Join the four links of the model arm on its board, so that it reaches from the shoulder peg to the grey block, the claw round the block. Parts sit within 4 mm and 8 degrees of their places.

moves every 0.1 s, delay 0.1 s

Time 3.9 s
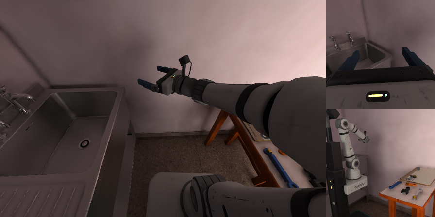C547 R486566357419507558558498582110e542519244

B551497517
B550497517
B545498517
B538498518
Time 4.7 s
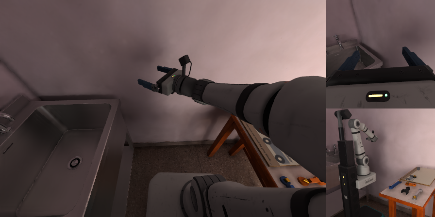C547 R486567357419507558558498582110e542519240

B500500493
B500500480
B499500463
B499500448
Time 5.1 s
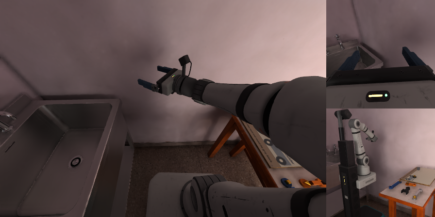C547 R486567357419507558558498582110e541519240

R501500501 B499500434
B499500423
B499501414
R500500499 B499500405
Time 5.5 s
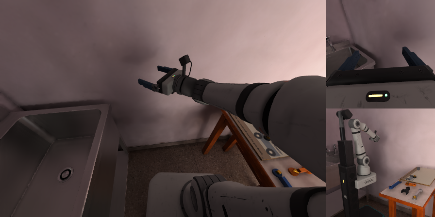C547 R486567357419507558558498582110e541519241

B499500395
R501500501 B498502388
B499500382
R503500502500501500500 B500501380
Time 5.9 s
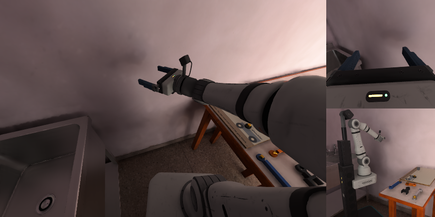C547 R487566357419507558558498582110e543519242

B497504382
B499501383
B501499385
B499504391
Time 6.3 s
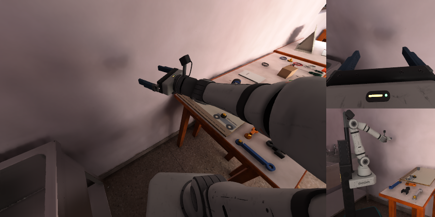C547 R487567357419507559559498581110e539519239

B501501394
B502499399
B499505408
R491499493 B500502415
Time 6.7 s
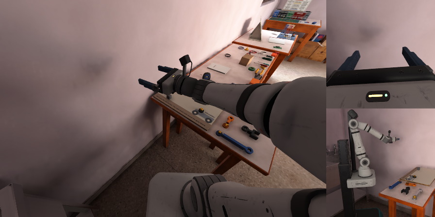C547 R486567357419507558558498581110e540519240

B501500422
B499503430
B500502439
B500501449
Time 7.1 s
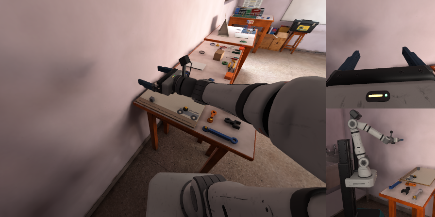C547 R487566357419508558558497581110e543519242

R502500502 B499502458
B500502467
hold
R501501502
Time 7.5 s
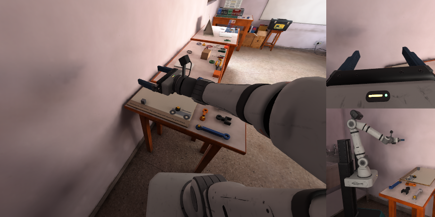C547 R486566357419507558559498581110e541519240

R497500498500499500500
hold
hold
hold
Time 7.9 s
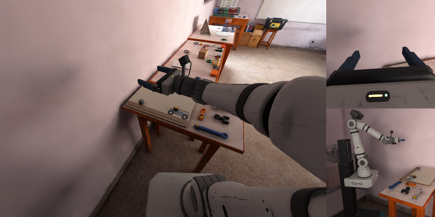C547 R486567357419507558558498582110e541519241

hold
hold
hold
hold
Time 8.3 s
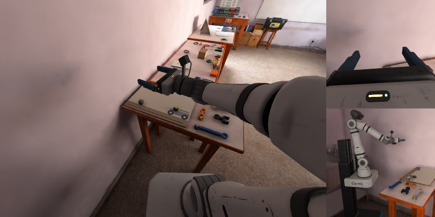C547 R486567357419507558558498582110e542519241

R502501501499500499500 B500500500
R506503503499500497495
R515508507497500493500
R524514512494500489485
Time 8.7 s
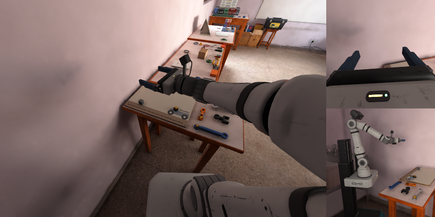C547 R489568358419513557558497582110e541519242

R535521518491500484500
R543527522488501480480
R549530524487501478500
R551531524487500477479
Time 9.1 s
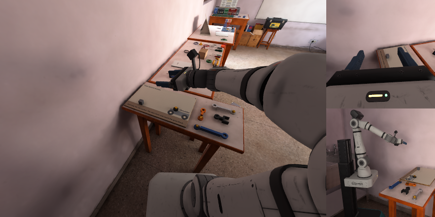C547 R506579367426542553556495582080e538518250

R551532523487500477500
R551533523487500477482
R552533523487500477500
R553534523487500476490
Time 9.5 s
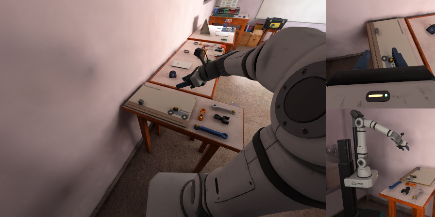C547 R528592376445572541553492584054e541517267

R553535523487500476500
R552535522487499477500
R552536522486499477500
R552536522486499477500
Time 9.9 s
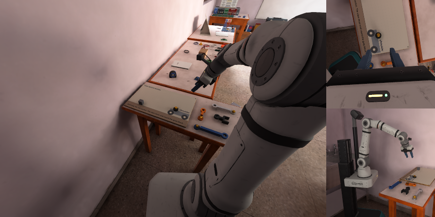C547 R550607385472593524549492587047e545520286

R552536522486499477500
R553537522486499477497
R553538522486499477500
R552538522486499478500
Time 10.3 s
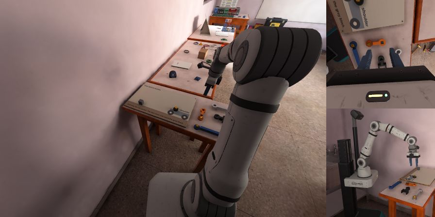C547 R573623394504600504546495589044e550529308

R551537521486499478500
R549537520487498479500
R543536517489498482500
R536533512491499485500
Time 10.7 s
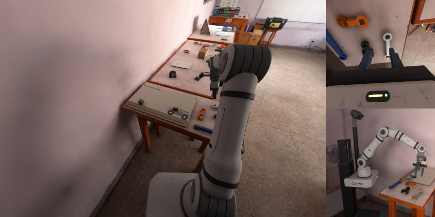C547 R594638402532594486543499590044e555544328

R525527506494500490500
R514521502
R507513499499499498500
R503507499
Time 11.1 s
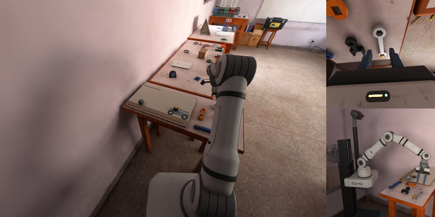C547 R602647404541589481543500590044e558551335

hold
hold
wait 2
R501503499
R502506498
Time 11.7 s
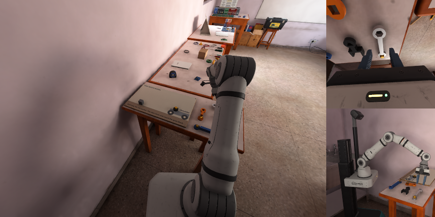C547 R602648404541589481542500591044e558552336

R505513497
R508520497
R510526496501499500500
R511527495
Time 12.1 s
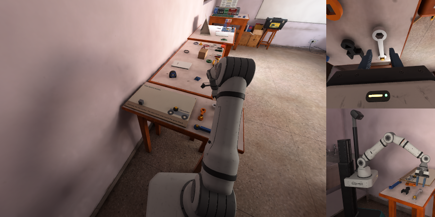C547 R605655403541589481542500591044e560554337

R510524494
R509519496500500500484
R506512497
R503506498
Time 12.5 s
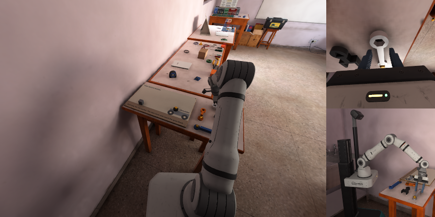C547 R609664401541589481542500591043e563557339

hold
hold
R500499500500500500472
hold
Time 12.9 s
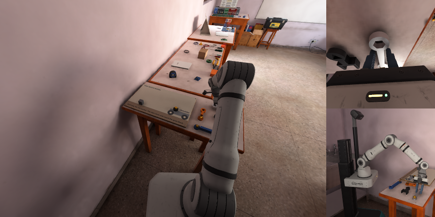C547 R609665400541589482542500591023e563558339

hold
hold
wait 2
R500496500
R499490500
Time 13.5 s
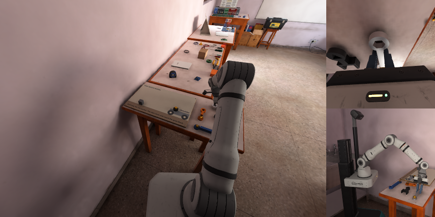C547 R609665400541589481542500591016e563558339

R499478500
R498468500500499500500
R494465500500495500500
R488469501500490500500
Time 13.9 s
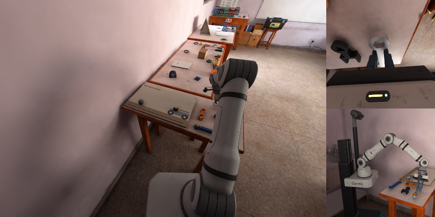C547 R608655401541589482540500592016e561552335

R476478504499483499500
R466485507499476499500
R458489508500470500500
R454490508500468500500
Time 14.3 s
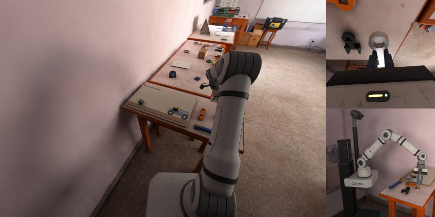C547 R597647403545589494513500599016e553543328

R452492508500467500500
R451494509500466500500
R451496509500466500500
R450497508500466500500
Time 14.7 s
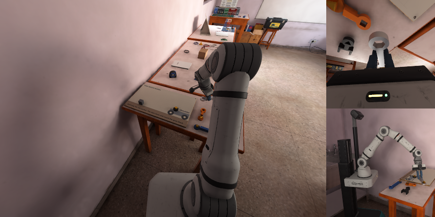C547 R577644406542589516464500593016e544536321

R450500508500466500500
R450501508500466500500
R449502508500466500500
R449504507501466500500
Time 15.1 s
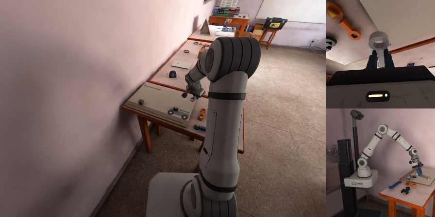C547 R556644410529589534423501564016e538533317

R450507506501467500500
R452508506500468500500
R459511505500473500500
R468513504500479501500
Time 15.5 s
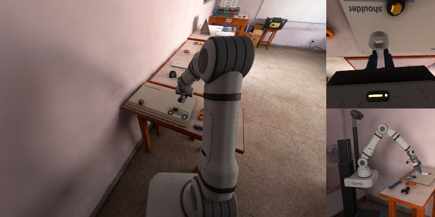C547 R535647412510589544402501521016e534533317

R481515502500487501500
R491514502500493500500
R497510501
R499505500
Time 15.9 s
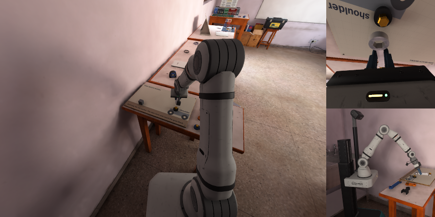C547 R528654413502589545400500504016e533536320

hold
hold
hold
R499500498
R498501496
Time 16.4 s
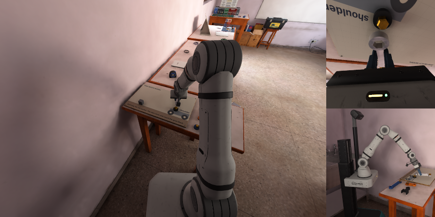C547 R527654413502589545400500504016e533536321

R495502493
R493503490
R494505491
R497507494
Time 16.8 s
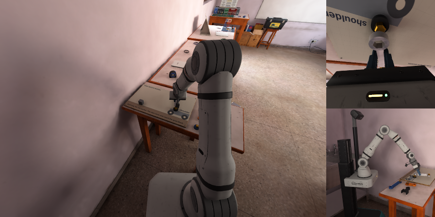C547 R525656410502589545400500504016e532536320

R499507497
R499505499
R500504499
R500504500
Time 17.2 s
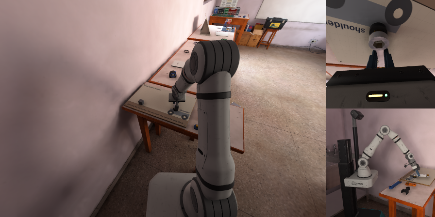C547 R525659409502589545400500504016e531537321

R500504500
R500504500
R500506500
R500505500
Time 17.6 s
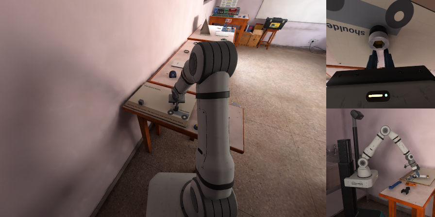C547 R525661409502589545400500504016e531538322

R500503500
R500502500
hold
hold
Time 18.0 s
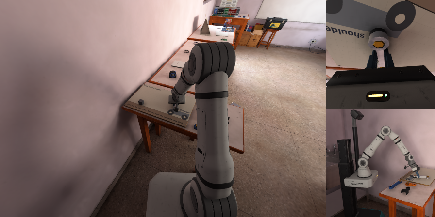C547 R525662409502589545400500504016e531538323

R500500500
hold
hold
hold
R500499500
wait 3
R500499500500500500514
R500500500
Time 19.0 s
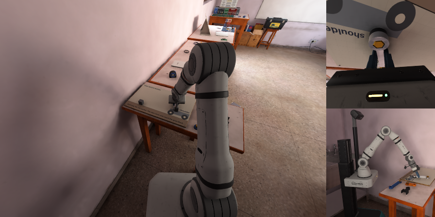C547 R525662409502589545400500504016e531538323

hold
hold
hold
hold
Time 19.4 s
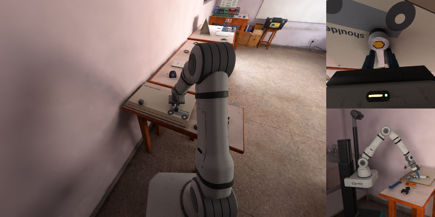C547 R525662409502589545400500504030e531538323

R500496498
R500491495
R499480489
R500470483
R504466479500497500500
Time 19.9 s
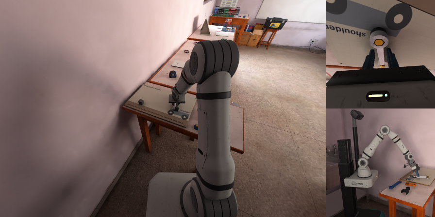C547 R525656405502589545400500504030e532533316

R511470477498494499500
R521479475497490498500
R529487472496486497503
R535492469496483497500
